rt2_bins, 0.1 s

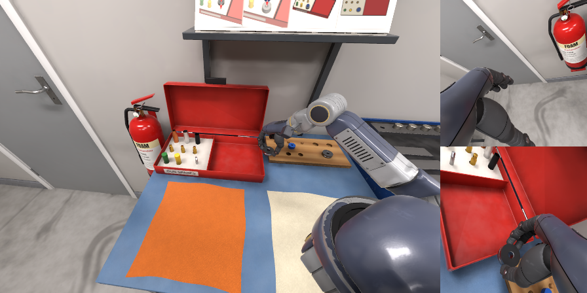R 433 -372 948, 0 -1 -100, 97 24 0, 33, tips 15 22 124, 24 69 125, 6 70 125, -10 43 56, -22 42 51. L 495 320 1178, 0 0 -100, -100 0 0, 96, tips 15 12 123, 21 -106 124, 4 -106 125, -13 -107 122, -28 -104 102. Base. Head -24 42. Camera 109 -34 1353, 68 -30 -67, -41 -91 0

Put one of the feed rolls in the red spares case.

0 134 144 128 128 128 128 207 128 128 128 128 128 128 128 128 128 128 128 128 128 128 128 128 128 128 128 128 128 0 128 128 128 128 128 128 128 128 128 128 128 128 128 128 128 128 128 128 128 128
